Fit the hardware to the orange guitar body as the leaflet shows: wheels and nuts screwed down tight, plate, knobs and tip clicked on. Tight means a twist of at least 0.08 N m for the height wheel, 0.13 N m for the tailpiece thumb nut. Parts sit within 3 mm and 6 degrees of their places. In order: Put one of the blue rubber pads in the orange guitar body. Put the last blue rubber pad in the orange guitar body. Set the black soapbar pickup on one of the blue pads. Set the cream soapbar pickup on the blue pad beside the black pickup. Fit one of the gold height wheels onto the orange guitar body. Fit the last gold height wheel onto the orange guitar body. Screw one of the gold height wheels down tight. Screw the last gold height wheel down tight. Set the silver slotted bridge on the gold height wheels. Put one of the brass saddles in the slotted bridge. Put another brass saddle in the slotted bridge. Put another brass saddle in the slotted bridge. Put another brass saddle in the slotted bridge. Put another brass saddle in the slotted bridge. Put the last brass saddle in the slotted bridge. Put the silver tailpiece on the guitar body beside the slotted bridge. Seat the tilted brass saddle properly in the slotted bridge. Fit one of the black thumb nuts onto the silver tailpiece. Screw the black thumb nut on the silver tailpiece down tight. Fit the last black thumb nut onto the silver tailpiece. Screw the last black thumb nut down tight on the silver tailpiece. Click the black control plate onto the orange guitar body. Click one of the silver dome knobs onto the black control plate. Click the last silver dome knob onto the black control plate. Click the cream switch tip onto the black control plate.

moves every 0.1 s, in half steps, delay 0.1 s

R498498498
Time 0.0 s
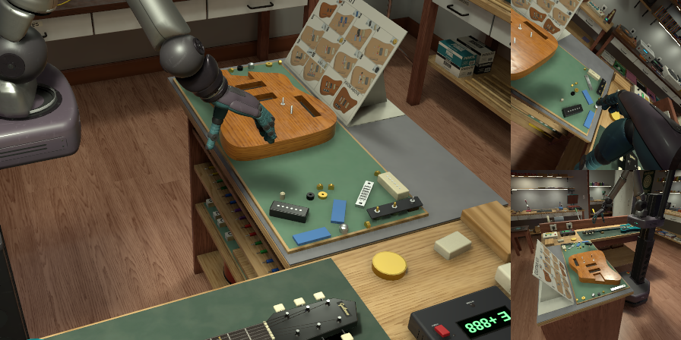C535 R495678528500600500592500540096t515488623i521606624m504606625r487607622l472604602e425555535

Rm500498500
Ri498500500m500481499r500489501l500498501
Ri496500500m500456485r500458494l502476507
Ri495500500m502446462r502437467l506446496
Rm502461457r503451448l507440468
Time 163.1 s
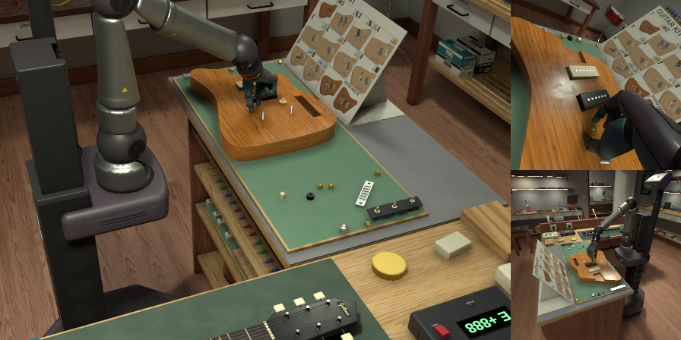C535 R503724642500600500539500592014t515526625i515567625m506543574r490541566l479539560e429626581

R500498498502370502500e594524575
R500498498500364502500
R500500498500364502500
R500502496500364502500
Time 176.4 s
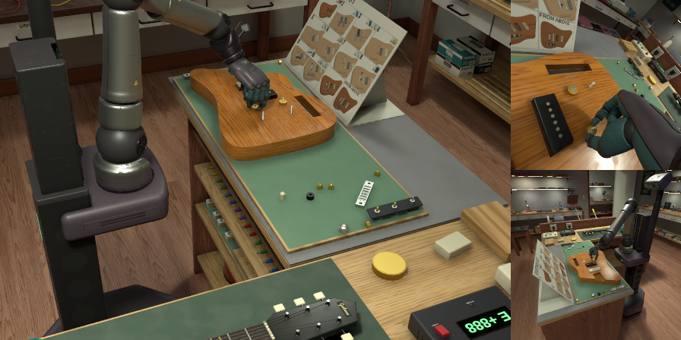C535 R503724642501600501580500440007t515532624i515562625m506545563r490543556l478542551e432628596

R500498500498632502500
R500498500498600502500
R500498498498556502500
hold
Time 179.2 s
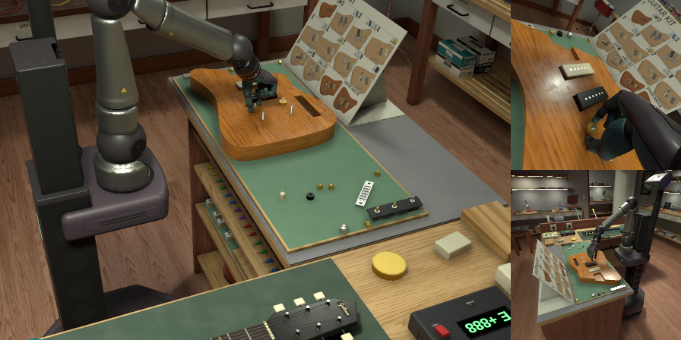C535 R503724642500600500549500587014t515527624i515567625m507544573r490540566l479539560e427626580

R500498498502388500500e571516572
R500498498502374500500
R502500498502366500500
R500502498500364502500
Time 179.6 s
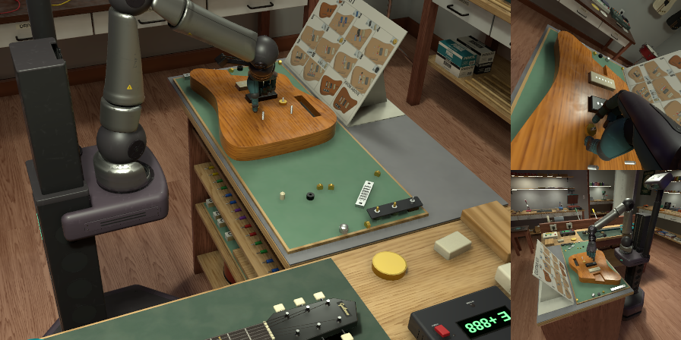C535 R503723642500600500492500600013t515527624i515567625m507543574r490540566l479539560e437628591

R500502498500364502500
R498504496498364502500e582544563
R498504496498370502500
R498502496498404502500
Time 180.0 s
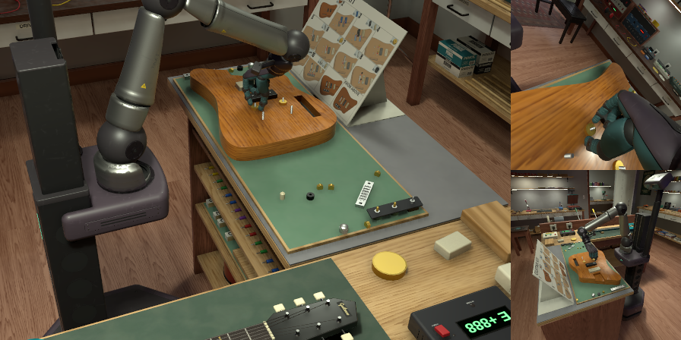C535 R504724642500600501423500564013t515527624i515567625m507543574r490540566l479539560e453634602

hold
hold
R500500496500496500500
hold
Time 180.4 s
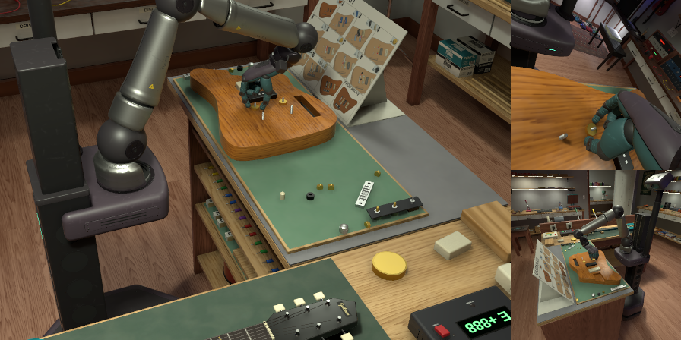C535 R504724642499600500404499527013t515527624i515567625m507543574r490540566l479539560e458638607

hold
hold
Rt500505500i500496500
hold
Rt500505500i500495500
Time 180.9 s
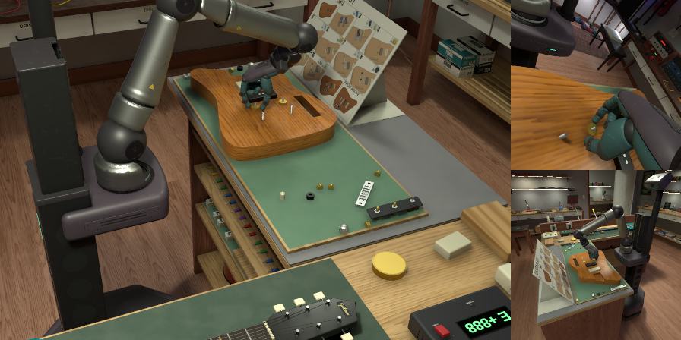C535 R504724642499600500404499527012t515528624i515566625m507543574r490540566l479539560e458638607

Rt500504500i500495500
Rt500504499i500496499m500500499r500500499
Rt501508497i501492497m500500497r500500497l500500497
R500498498500520500500l501500497
R498498498500560500500t501509498i501491498m500500497r500500497
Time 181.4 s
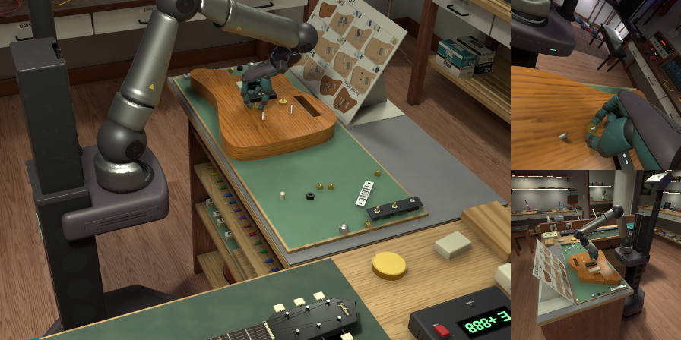C535 R504724642499600500404499527006t515532624i515562625m507543572r490540564l479539558e458638607

R498498498500600500500m500500497r500500497l501501498e456470467
R498498498500626500500m500500497r500500497l500500498
R500498498500634500500m500500497r500500497l500500498
R500498498502636498500m500500497r500500497l500500498
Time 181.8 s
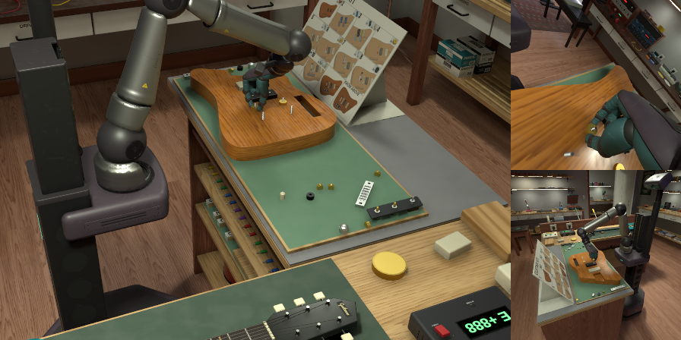C535 R504724642499600500433500574006t515531625i515562626m507544569r490540561l479540555e452634602

R500498496502634498500
R498498496502634498500m500500497r500501498l500501498
R498500496500626500500
R498500498500606498500
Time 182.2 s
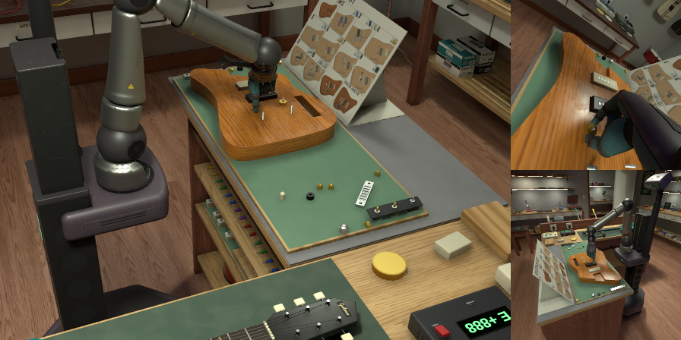C535 R504724642500600500506500600006t514531625i515562626m507544565r490541558l479540553e437628590

R500500496500588498500t502510497m500501498r499501498l500501499
R500500496500576498500
R500500498500568498500
R498500498500560498500t501508498r500502499
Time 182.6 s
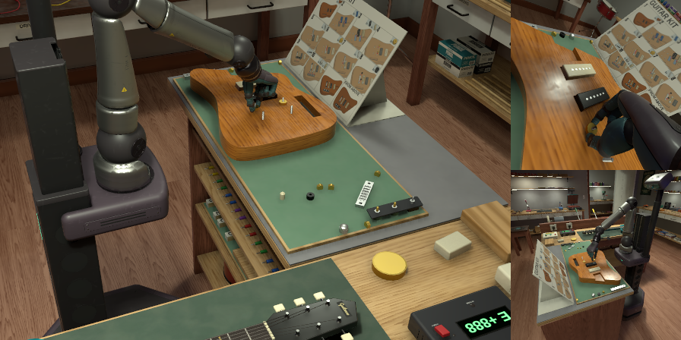C535 R504724642500600500556500583006t515532624i515563626m507545563r490542556l478542551e427626580

R498500500500554498500
R498500500500550500500
R500500498500550500500
R500500498500552500500
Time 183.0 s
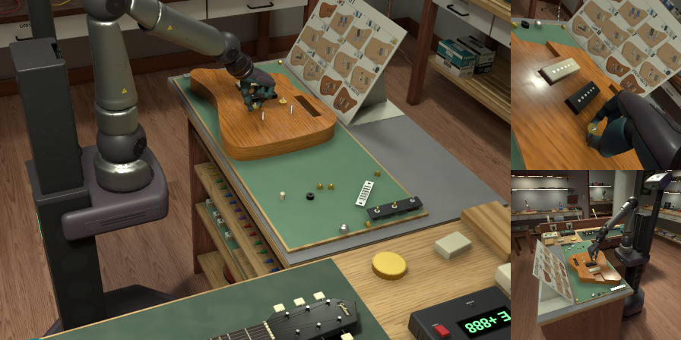C535 R503724642500600500579500562006t514532624i515563626m507545563r490543556l478542551e425626576

R500500498500558500500
R500500498500562498500
R502500498500566498500
R502500498500574498500
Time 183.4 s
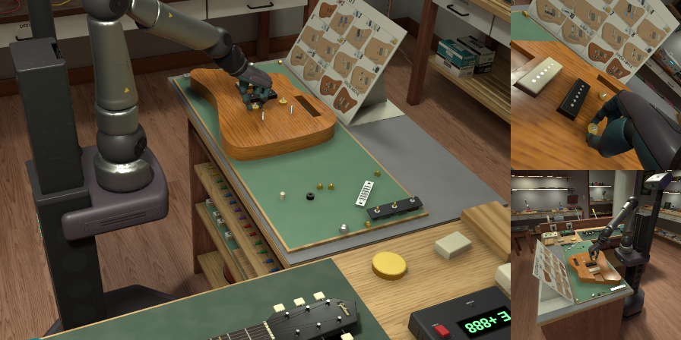C535 R503724642501600500594499533006t514532624i515563626m507545563r490543556l478542551e425626577

R502500498500596500500
R502498498500616500500
R500498498498630500500e529516607
R500498498498634498500
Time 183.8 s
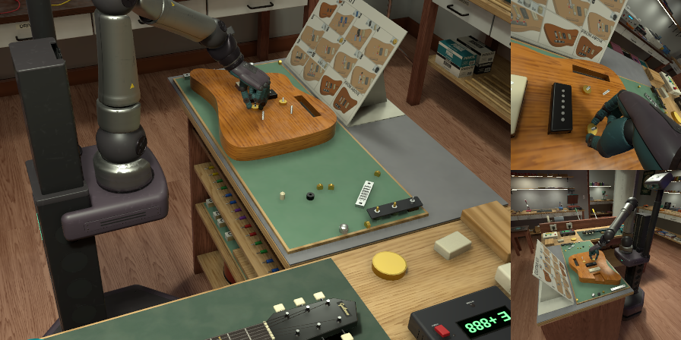C535 R503724642501600500597500477007t514531624i515562626m507545563r490543556l478542551e428626584

R498498498498636498500
R498500498500636500500
R500500498500636500500
R500500500500624502500
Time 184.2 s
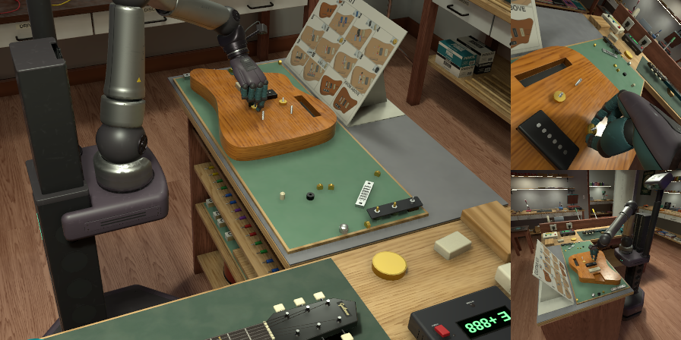C535 R503724642501600499553499415007t514531625i515562626m507545563r490543556l478542551e433631604

R500498500500584502500
R498498498500542502500
R498498498t503510497
hold
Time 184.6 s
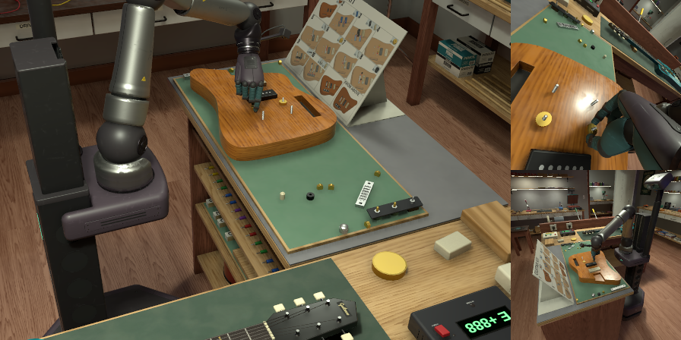C535 R503724642501600499509498400007t514531624i515562626m507545563r490543556l478542551e438636616

hold
R500496498502456500500t501508498
R500494496502412500500t501504499i501496499
R500494496500378500500t500499500i500501500
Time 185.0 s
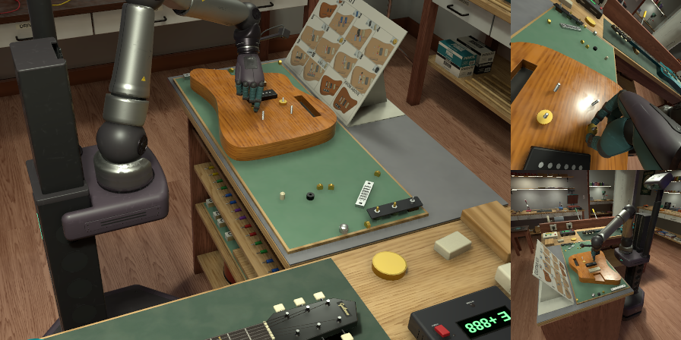C535 R504724642500600499520499402007t515532624i515562626m507545563r490543556l478542551e438636615

R500494496500368500500t500497500i500502500
R500498498498366500500t499496500i499505500
R498498498500364500500t499496500i499505500m500500502r500499502l500499502
R498500498500364500500i500503500m499499507r500498506l500499503
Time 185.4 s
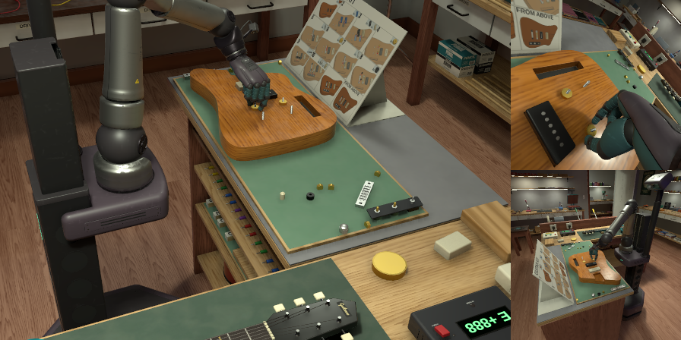C535 R504724642500600499582499443013t515528625i515566626m507545563r490543556l478542551e431629599

R498498498500368500500t500499500m499500505r500499504
R498498496500388500500m500500503r500497504l501498504
R498498496502408500500m500498504r500498504
R500500498502426500500m500498504l501499503
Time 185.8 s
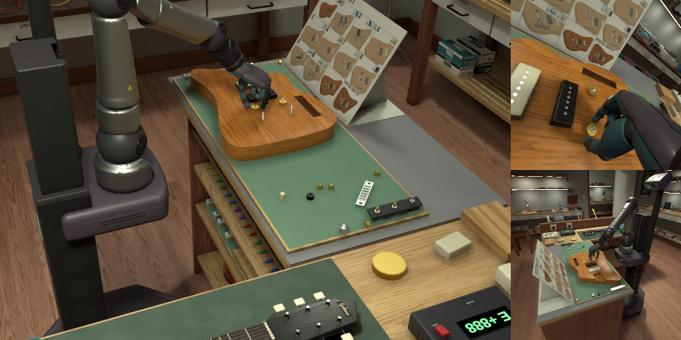C535 R503724642500600499599500512015t515526624i515568626m506544568r490540562l479539556e426626581

R500500498502432500500
R500498498502440500500m500501502r500500502l500500502
R502496498502444500500r500501502
R502498496502448500500
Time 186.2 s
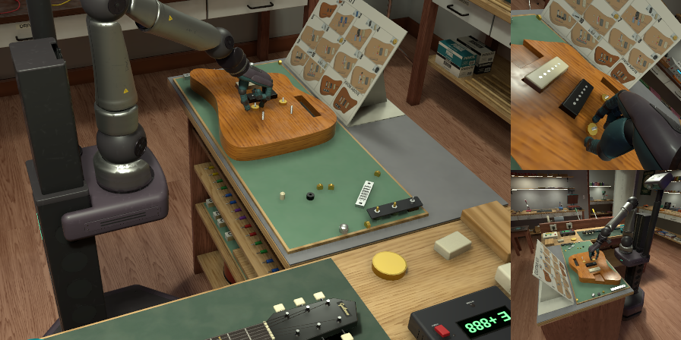C535 R503724642500600500587500550014t515526624i515568626m506542573r490539565l479539559e425626576

R502498498502448500500m500501502
R500500498500448500500
R500498498500444500500
R500498500502436500500
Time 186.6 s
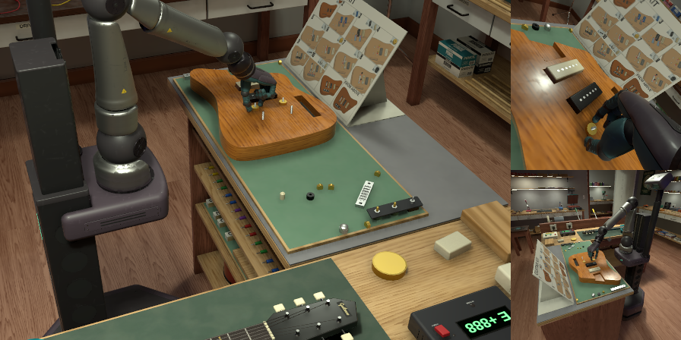C535 R503724642500600500568500573015t515526624i515568626m507543574r490540566l479539559e425626577

R500496500502430500500
R500498502504424500500
R500496500502408500500
R500498500502388500500e570516578
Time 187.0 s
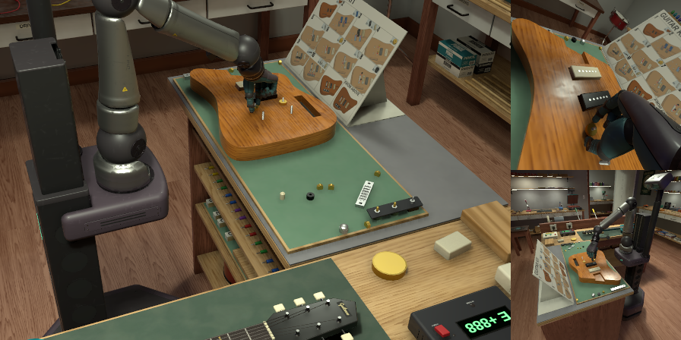C535 R503724642500600500534500594015t515526624i515568626m507544575r490540566l479539559e429626582

R500498500502372500500
R500500500502366500500
R500500498500364502500
R500502496500364502500
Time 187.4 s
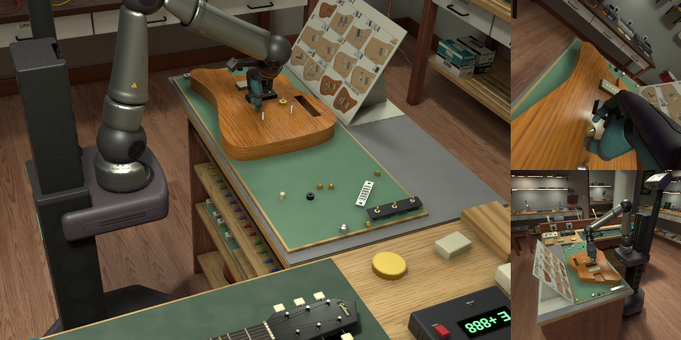C535 R504723643501600501463500593015t515526624i515568626m507544575r490540566l479539559e441629595

R500504496498364502500
R500504496498370502500e565544557
R498502496498404502500
hold
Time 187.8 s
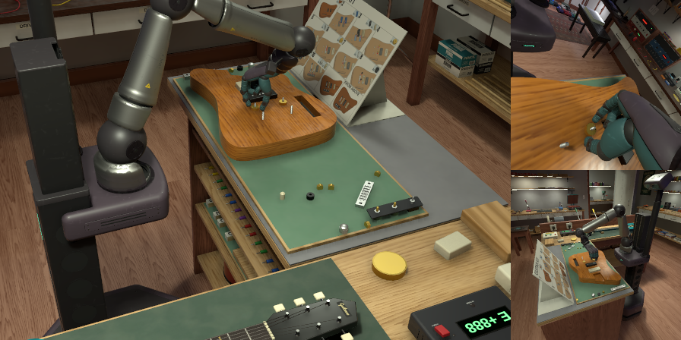C535 R504724642500600501408500540015t515526624i515568626m507544575r490540566l479539559e455636605

R498500496
hold
R500500498500498500500
R500500498
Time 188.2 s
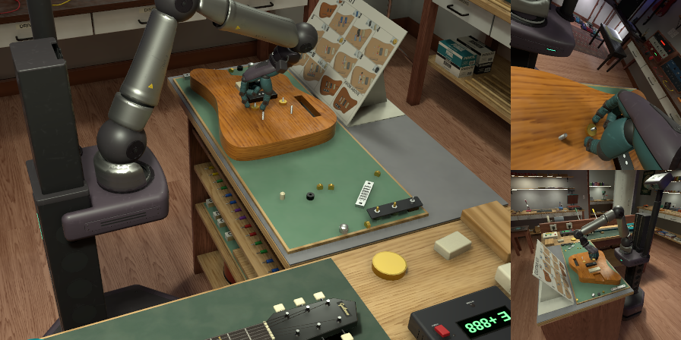C535 R503724642499600500404499527015t515526624i515568626m507544575r490540566l479539559e457638608

hold
hold
Rt500506500i500493500
hold
Rt500505500i500493500
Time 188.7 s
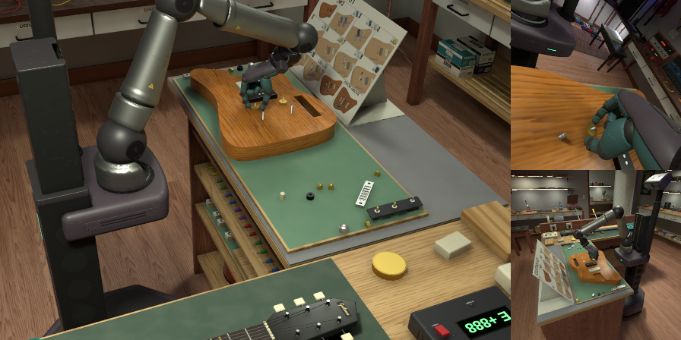C535 R503724642499600500403499526010t515529625i515565626m507544575r490540566l479539559e457639608

Rt500501499i500496499
Rt501506498i501492497m500500498r500500499l500500499
Rt501509497i502490496m500500497r500500497l501500497
R500498496500520498500m500500497
R500498496500560498500t501507498i501492498m500500497r500500497l501501497
R499498494500600498500t501504499i501495499m500500497r500500497
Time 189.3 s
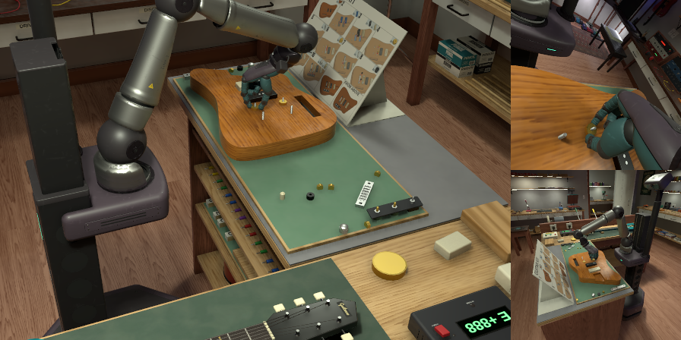C535 R503724643499600500404499528007t515531624i516561625m507544572r490540564l479539557e457638608

R500498496500624500500t502505499i501494499m500500497r500500497l500501498e440462453
R500498496502634500500t502506499i501493498m500500497
R500498498502636500500t502507499i501492498m500500497r500501498l500501498
R500498496502634498500t501506499i500493498m500500497
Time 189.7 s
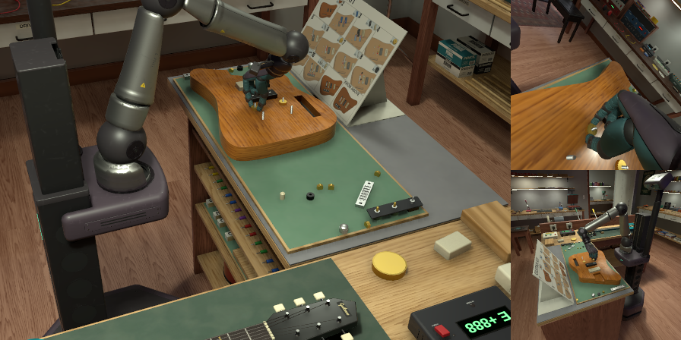C535 R503724642500600500439500580007t515530624i516561626m507544568r490540560l479540554e449633601

R500498496502634498500t501507498r500501498
R500498496502624498500t502508498i501492498m500501498l500501499
R500498496502608498500t502509498m500501498r499501498
R500500496500590500500t502508498i501491497l500501499
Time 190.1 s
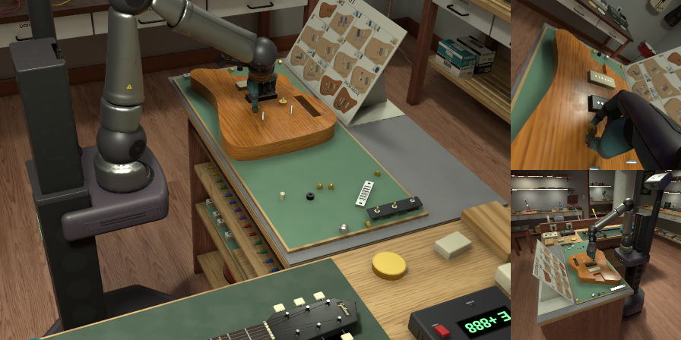C535 R503724642500600500513500599007t514531624i515561626m507544565r490541558l479541553e433627588

R498500496500580498500m500500498r500501498l500500499
R500500498500568498500
R498500498500560498500
R500500498500552498500
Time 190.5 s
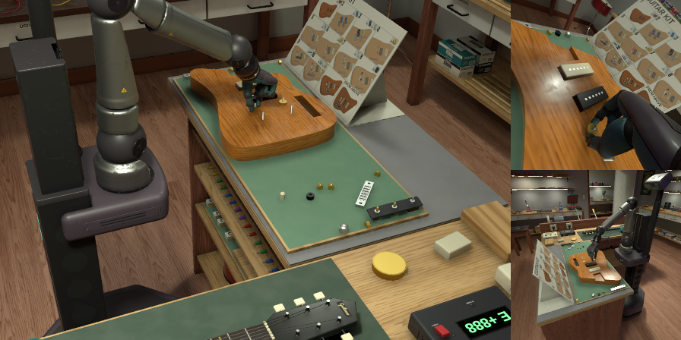C535 R503724642500600500559500580007t515532624i515562626m507545563r490542556l478542551e426626579

R500500498500550498500
R500500498500548500500
R500500498500552500500
R500500498500556500500
